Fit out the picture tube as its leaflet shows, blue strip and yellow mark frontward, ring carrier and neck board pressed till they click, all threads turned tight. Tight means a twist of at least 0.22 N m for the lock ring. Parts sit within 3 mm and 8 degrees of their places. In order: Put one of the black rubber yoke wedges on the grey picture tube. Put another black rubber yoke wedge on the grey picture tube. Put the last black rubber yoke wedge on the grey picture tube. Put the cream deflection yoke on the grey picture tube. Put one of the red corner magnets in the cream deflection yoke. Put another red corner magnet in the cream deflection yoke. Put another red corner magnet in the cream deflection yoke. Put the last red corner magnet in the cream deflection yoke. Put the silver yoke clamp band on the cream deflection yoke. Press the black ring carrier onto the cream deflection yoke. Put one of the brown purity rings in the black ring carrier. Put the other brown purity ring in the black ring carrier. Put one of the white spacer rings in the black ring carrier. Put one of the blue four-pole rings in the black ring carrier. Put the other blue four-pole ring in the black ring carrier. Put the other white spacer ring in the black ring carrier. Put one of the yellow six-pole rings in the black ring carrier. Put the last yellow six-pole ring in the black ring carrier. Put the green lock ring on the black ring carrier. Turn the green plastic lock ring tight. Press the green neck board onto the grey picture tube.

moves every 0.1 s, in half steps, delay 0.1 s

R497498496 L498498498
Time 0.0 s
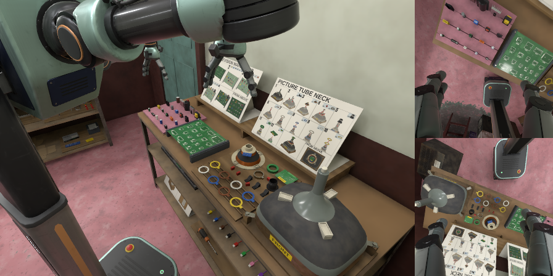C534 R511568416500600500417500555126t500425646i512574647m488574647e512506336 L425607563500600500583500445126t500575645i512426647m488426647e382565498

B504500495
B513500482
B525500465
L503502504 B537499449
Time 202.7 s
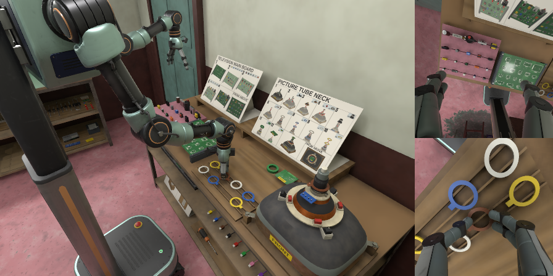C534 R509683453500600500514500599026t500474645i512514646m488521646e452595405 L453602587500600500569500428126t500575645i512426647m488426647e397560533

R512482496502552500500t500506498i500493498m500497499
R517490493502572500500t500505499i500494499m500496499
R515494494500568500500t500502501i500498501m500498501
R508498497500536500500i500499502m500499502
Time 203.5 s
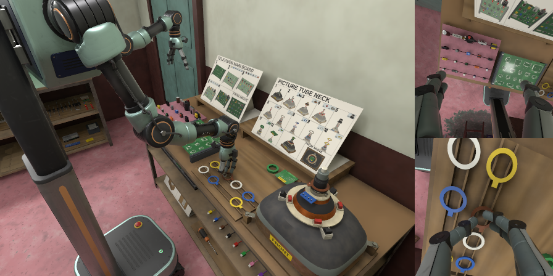C534 R512681451500600500558500581012t500482646i512505647m488516647e454594404 L453602587500600500569500428126t500575645i512426647m488426647e397560533

Rt500505500m500494500
Rt500501500i500511500m500501500
Rt500490500i500519500m500511500
Rt500481500i500524500m500520500
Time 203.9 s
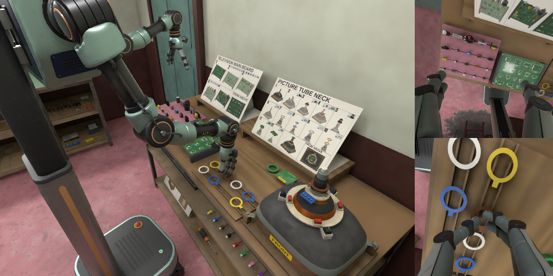C534 R512681451500600500558500581008t500485646i512509647m488512647e454594404 L453602587500600500569500428126t500575645i512426647m488426647e397560533

Ri500520500m500518500
hold
Rm500505499
hold
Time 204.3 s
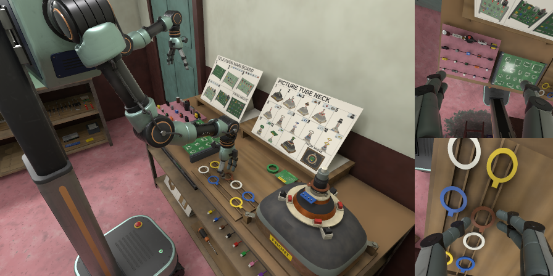C534 R512681451500600500558500581046t500468646i512531647m488531647e454594405 L453602587500600500569500428126t500575645i512426647m488426647e397560533

hold
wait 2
R499490496500518500500t500497500i500503500m500503500
R501480494500538500500
R501476494500544500500
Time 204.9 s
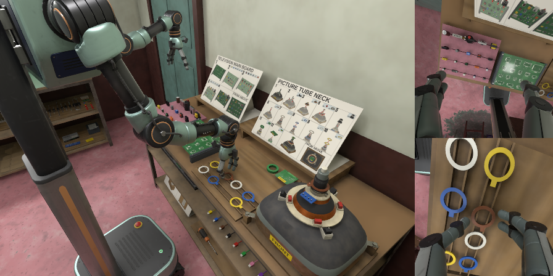C534 R512680451500600500565500576050t500466646i512533647m488533646e454594404 L453602587500600500569500428126t500575645i512426647m488426647e397560533

R499480496500540500500
R498486498500526500500
hold
hold
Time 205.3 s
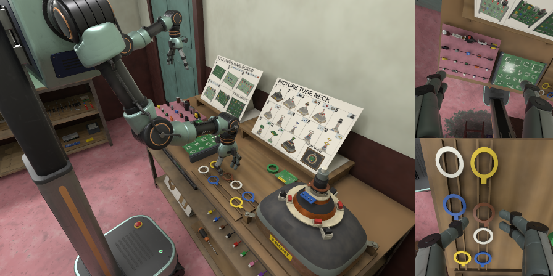C534 R513677451500600500581500558053t500464646i512535647m488535646e453594402 L453602587500600500569500428126t500575645i512426647m488426647e397560533

hold
R498520500
R498542500
R498544500
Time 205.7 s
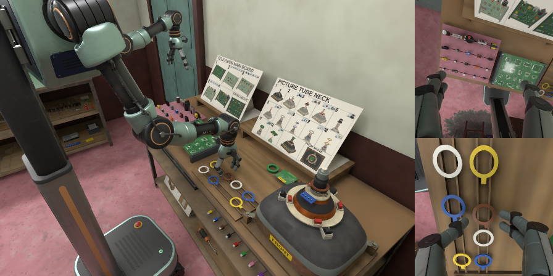C534 R512680451500600500581500558053t500464646i512535647m488535646e454594403 L453602587500600500569500428126t500575645i512426647m488426647e397560533

R500532498
R500516498
R498504498
Ri500501500
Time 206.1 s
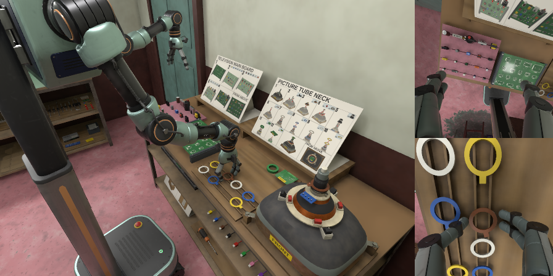C534 R513686451500600500581500559053t500464646i512534647m488535646e456593406 L453602587500600500569500428126t500575645i512426647m488426647e397560533

Rt500504500i500496500m500496500
Rt500505500i500495500m500495500
Rt500505500
Rt500505500i500495500m500495500
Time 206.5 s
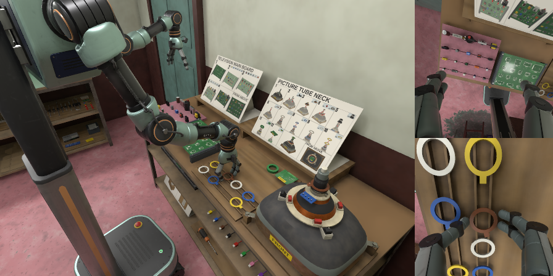C534 R513686451500600500581500559048t500467646i512533647m488531646e455593406 L453602587500600500569500428126t500575645i512426647m488426647e397560533

Rt500506500i500495500m500495500
Rt500501500i500495500m500501500
Ri500495500m500501500
Rt500502499i500499500m500499500
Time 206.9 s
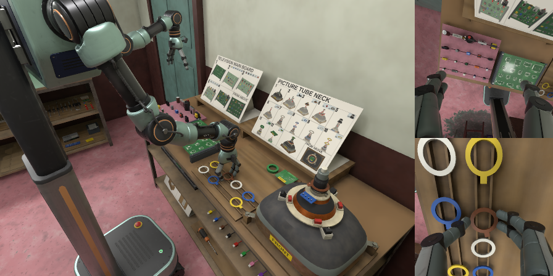C534 R513686451500600500581500559045t500468646i512529647m488531647e456593406 L453602587500600500569500428126t500575645i512426647m488426647e397560533

Rt500511498i500494499m500492499
Rt500518495i500489497m500487497
Rt500522493i500485496m500483496
hold
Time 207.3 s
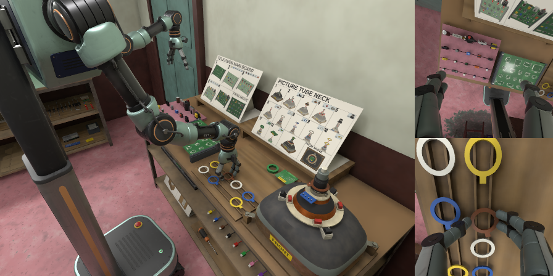C534 R513686451500600500581500559041t500471645i512529647m488530647e455593406 L453602587500600500569500428126t500575645i512426647m488426647e397560533

Ri500484496m500483496
Rt500519494
hold
R496498499
R496486499
R498468498
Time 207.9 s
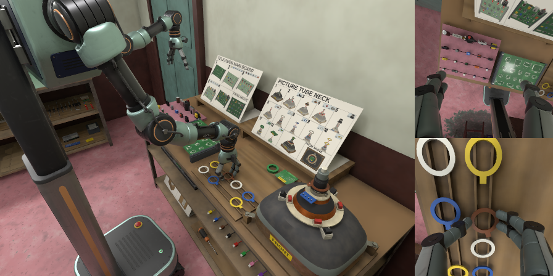C534 R513685451500600500581500559041t500471645i512528647m488529647e455593406 L453602587500600500569500428126t500575645i512426647m488426647e397560533

R503440495500506500500
R506420489500514500500
R518412473500520500500
R530412459500526500500
